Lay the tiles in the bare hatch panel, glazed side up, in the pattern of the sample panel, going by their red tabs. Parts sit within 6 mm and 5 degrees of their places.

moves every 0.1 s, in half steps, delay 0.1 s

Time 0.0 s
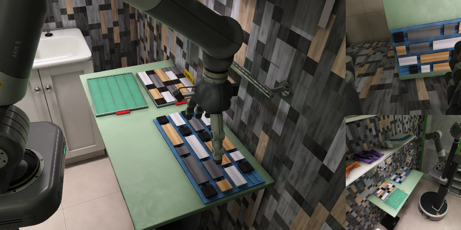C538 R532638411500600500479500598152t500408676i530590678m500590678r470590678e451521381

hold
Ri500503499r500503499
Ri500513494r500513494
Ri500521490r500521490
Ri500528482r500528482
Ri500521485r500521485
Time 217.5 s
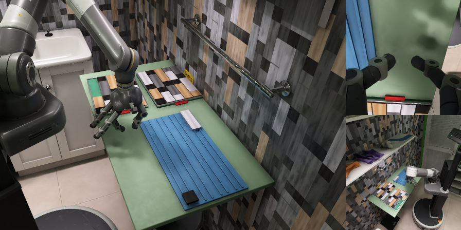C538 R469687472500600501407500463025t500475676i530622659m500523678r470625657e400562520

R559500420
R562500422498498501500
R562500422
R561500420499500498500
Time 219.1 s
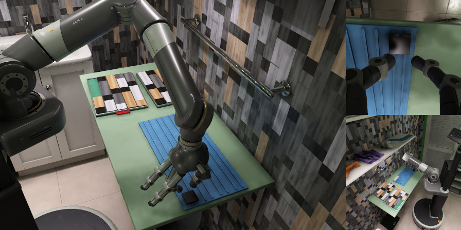C538 R521687404500600500408500460025t500475676i530622659m500523678r470625657e472573479

R508498487
hold
R500500500
hold
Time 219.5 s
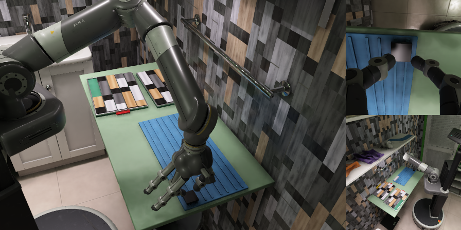C538 R523687402500600500408500460025t500475676i530622659m500523678r470625657e474574476

R500502500
R501514502
R503526501
R502524499
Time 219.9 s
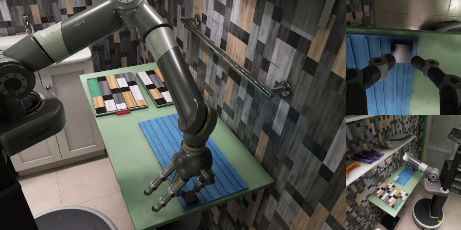C538 R523689402500600500408500460025t500475676i530622659m500523678r470625657e475575476

R500516500t500504500i500502498m500496500
R501510502t500505500m500495500
Rm500495500
R500502500t500505500m500495500
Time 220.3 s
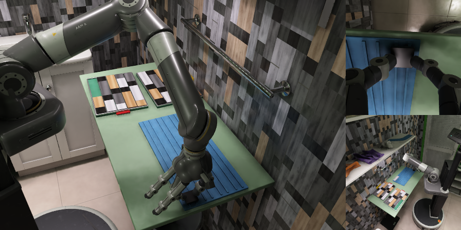C538 R523692402500600500408500460021t500477676i530622660m500522678r470625657e476577476

Rt500505500m500494500
Rt500505500m500499500
Rt500503499m500495498r500499501
Rt500507497i500499500m500488495r500494505
Rt500510495i500496504m500481492r500493506
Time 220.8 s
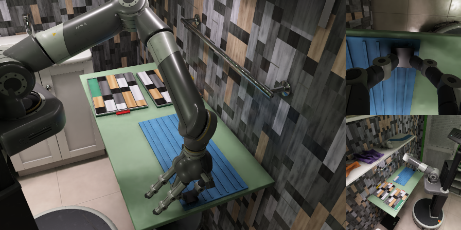C538 R523692402500600500408500460017t500480676i530621660m500520679r470624657e476577476

R498504501t500511495i500493506r500493506
R498502501i500493505r500492506
R500498500i500493505r500492506
R500492500i500493505r500492506
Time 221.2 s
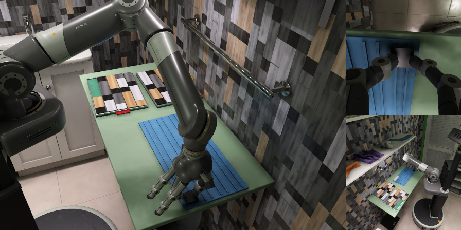C538 R523692402500600500408500460017t500479676i530613667m500520678r470615665e476577476

R499484503i500493505r500492505
R490480514r500492505e487492517
R481482525i500498501r500493504e480488528
R468486543498500501500i500501499r500492504
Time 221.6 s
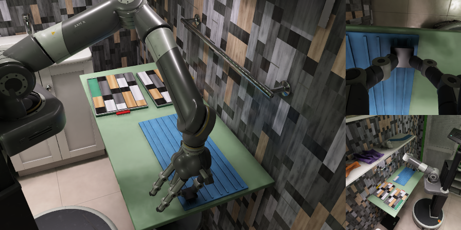C538 R522689404500600500408500460017t500479676i530606671m500520678r470606671e474576477

R459490559499500503500
R449496573r500494503
R443498579r500494502
R439500582499502503500
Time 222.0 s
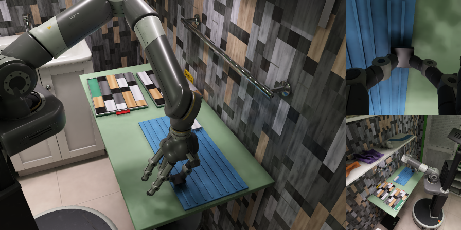C538 R512687418500600499408500460017t500479676i530603673m500520678r470599675e465571488

R440498584
R440500584
R440500584501502504500
R440500584e420496555
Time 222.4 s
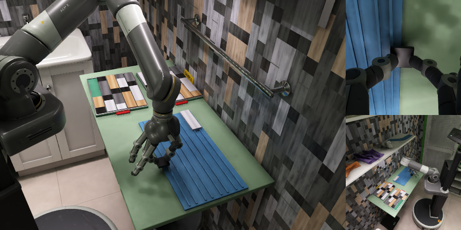C538 R498687436499600499408499461017t500479676i530603673m500520678r470594676e449567502

R440500584499500503500e411498554
R438500585499500503500e408496546
R440500582
R441500582501502504500
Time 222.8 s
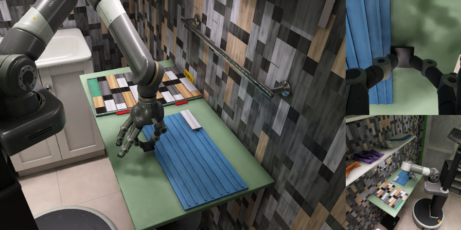C538 R485687455498600498408497462017t500479676i530603673m500520678r470594676e429566514

R440500584
R440500584499500503500
R440500582499500503500
R440500584
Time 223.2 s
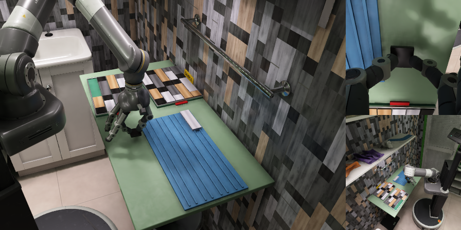C538 R471687474496600497407496463017t500479676i530603673m500520678r470594676e407565521

R441500582
R439500582501502502500
R440500584501502504500
R442500583
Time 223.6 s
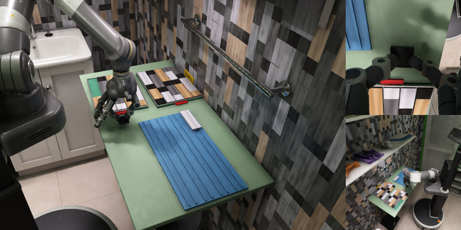C538 R458687493496600497407495464017t500479676i530603673m500520678r470594676e384566521

R442500583501500502500
R440500584499500503500
R440500582
R440500584501502502500
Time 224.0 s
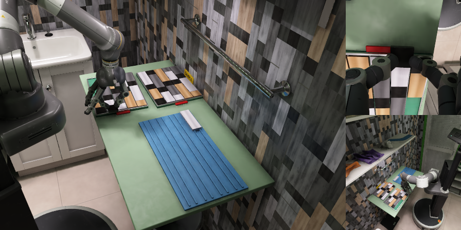C538 R444687512494600497407493464017t500479676i530603673m500520678r470594676e365568518

R440500584
R440502584501500502500
R443504581501500504500e457522487
R448506571e467522490
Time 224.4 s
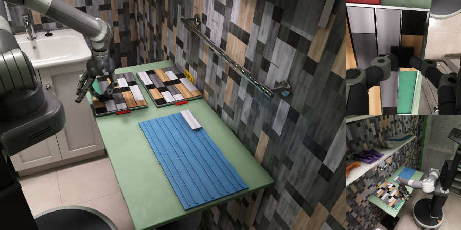C538 R431687530493600496407492465017t500479676i530603673m500520678r470594676e352572514

R457506559501500502500
R471504544
R482504527
R492502513
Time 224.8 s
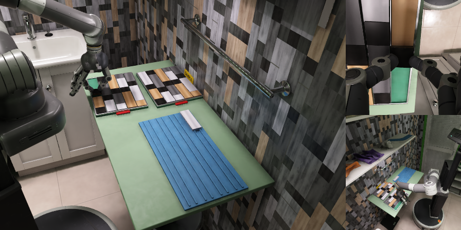C538 R423689542492600496407491466017t500479676i530603673m500520678r470594676e346576512

hold
hold
hold
hold
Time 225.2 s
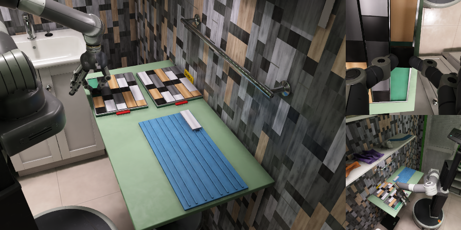C538 R422689543492600497407491465017t500479676i530603673m500520678r470594676e345576512

R499510498501502502500
R501518496
R502518495503500501500
R502514495
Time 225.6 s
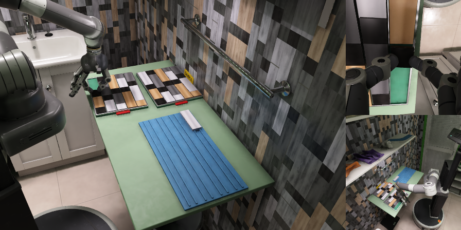C538 R422691543491600497406491466017t500479676i530603673m500520678r470594676e346577513

R503506497
R504504499
R499504498502500493500
R496504499506500485500i500506496
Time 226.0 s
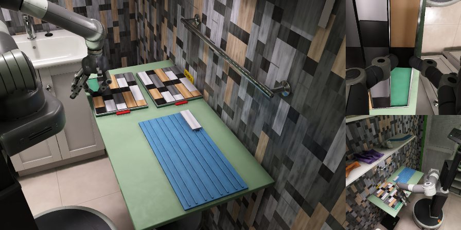C538 R423693542491600498406491466017t500479676i530603673m500520678r470594676e347578514

R495502498504500486500t500508497m500486495r500508497
R497502499t500501499i500512492m500496498r500519490
Rt500496500i500519486m500502500r500524486
Rt500495500m500503500r500521485
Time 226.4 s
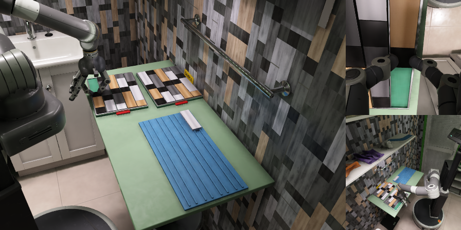C538 R422694542499600500406499466017t500479676i530608670m500520678r470606671e340581511

R500500500502500499500t500494500i500510492m500504500r500514489
Ri500505496m500503500r500508493
R502500499500500500500t500495501i500504496m500501500
R502498499
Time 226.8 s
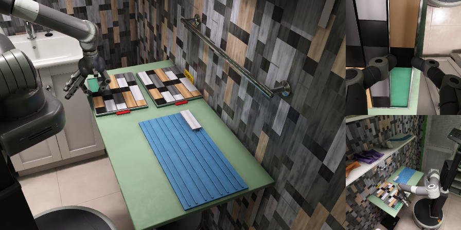C538 R422693542499600501406500466023t500476675i530621660m500523678r470623658e339581510

R502492499t500495502i500504497
R504486499i500505496
R513478494t500498501i500504496
R528474488t500501500i500501499
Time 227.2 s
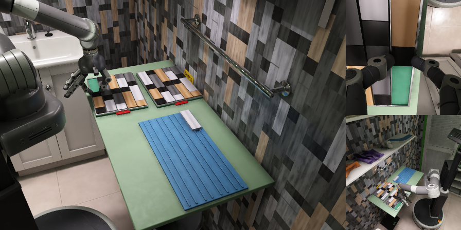C538 R423691542499600501406499466027t500472676i530625657m500523678r470624657e340580510

R549478481t500502499
R566486475i500503497
R580494468500498500500i500503497
R591498462t500501500
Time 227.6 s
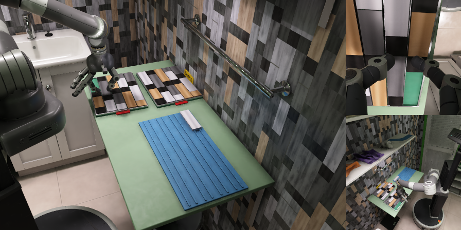C538 R434687537499600501406499466026t500474676i530623659m500523678r470624657e347576513

R594500461
R595500463499498498500
R593500464
R593500462
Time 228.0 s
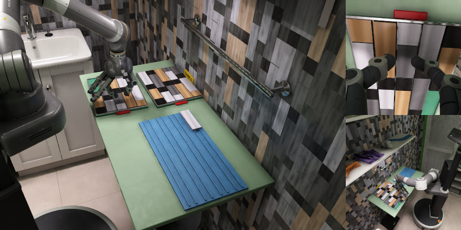C538 R455687529499600500407499464025t500475676i530623659m500523678r470624657e365574521

R593500462500498500500e586506521
R594500461e589510518
R594500461
R593498462
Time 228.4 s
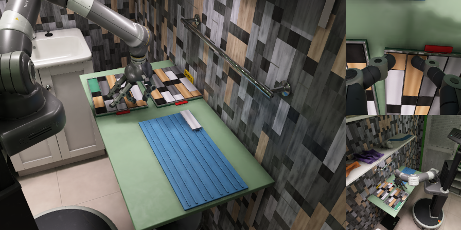C538 R476687520499600500407499463025t500475676i530622659m500523678r470624657e386575526

R593498462499498498500
R593500464
R593500464
R594500461501498497500
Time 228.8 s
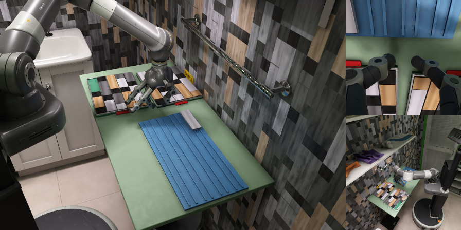C538 R497687512499600500407499462025t500475676i530622659m500523678r470624657e406577526

R594500461
R591500462
R580500468
R569498472499498498500
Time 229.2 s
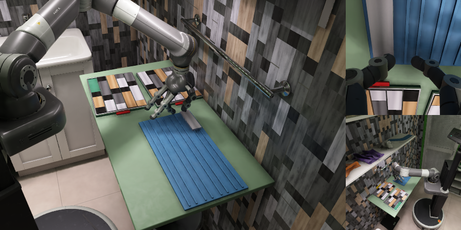C538 R518687503499600500408499461025t500475676i530622659m500523678r470624657e426580522

R549498481
R530500488
R513500494
hold
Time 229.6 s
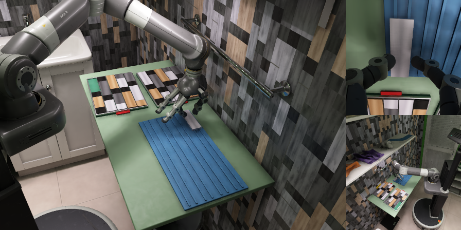C538 R527687499499600500408499461025t500475676i530622659m500523678r470624657e437582518

hold
R501512502
R501524502
R501526502e502522506
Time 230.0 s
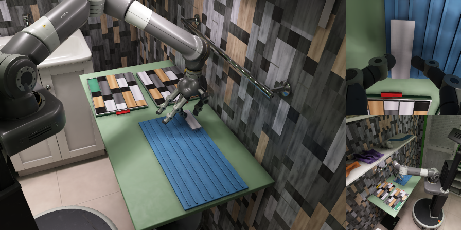C538 R527689499500600500408500461025t500475676i530622659m500523678r470624657e437583518

R501518502t500504500i500502498m500496500
R498510501t500505500m500495500
Rt500505500m500495500
R500502500t500505500m500495500
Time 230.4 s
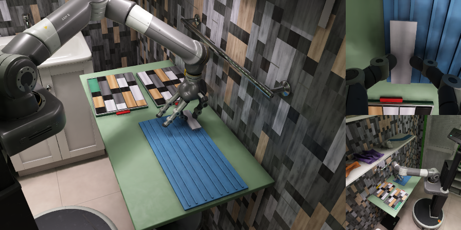C538 R527692500500600500408500461019t500478676i530622660m500520678r470624657e438586519

Rt500505500m500495500
Rt500502499m500496498
Rt500506498i500500499m500489496r500497503
Rt500510496i500496503m500483493r500494505
Rt500512495i500493506m500481492r500493506
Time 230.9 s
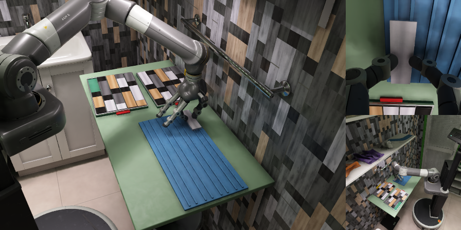C538 R527692500500600500408500461017t500479676i530620661m500519678r470623658e438586519

Ri500494505r500492506
R500500500i500495503r500492506
R500498500i500495503r500492506
R500492500r500492505
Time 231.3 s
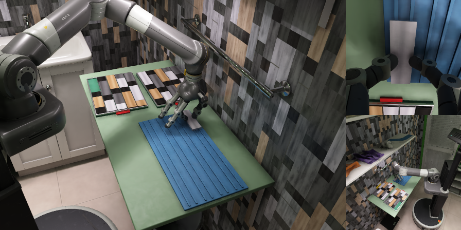C538 R527692500500600500408500461017t500479676i530609669m500519678r470614665e438586519

R496484501i500501499r500492505
R486480507r500492505
R474480515i500505497r500492505
R454482526r500492505
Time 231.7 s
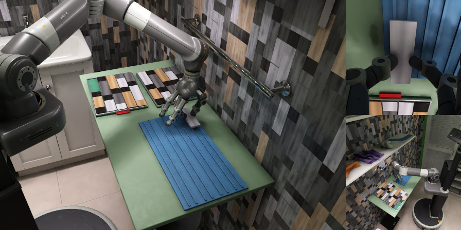C538 R525689501500600500408500461017t500479676i530603673m500519678r470605671e436584519

R436488535499500503500r500492504
R421494542
R413498549499502503500
R409500550499502503500r500497501
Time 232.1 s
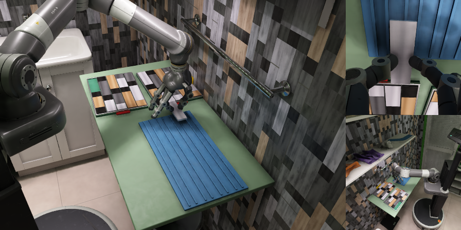C538 R510687509499600500408499461017t500479676i530608670m500519678r470596676e423580523

R409500550e415496517
R409500550499502504500
R408500551
R409500550
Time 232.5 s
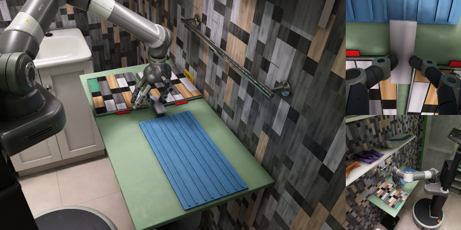C538 R490687521498600499407497463017t500479676i530608670m500519678r470594676e404578527

R409498550499500503500
R409498550499502504500
R410500552
R409500550499502503500
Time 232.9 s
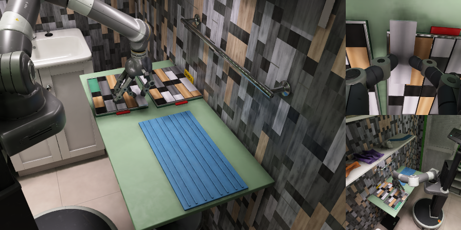C538 R469687532496600499407496463017t500479676i530608670m500519678r470594676e385577526

R409500550
R409500550499500503500e429508484
R409500550499500504500e433510483
R409500550499502504500
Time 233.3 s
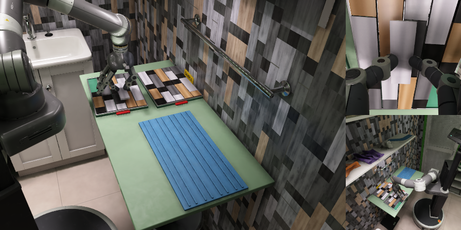C538 R449687543495600498407495464017t500479676i530608670m500519678r470594676e367578523

R409500550
R411500550499500503500
R413502549499502503500
R422504544
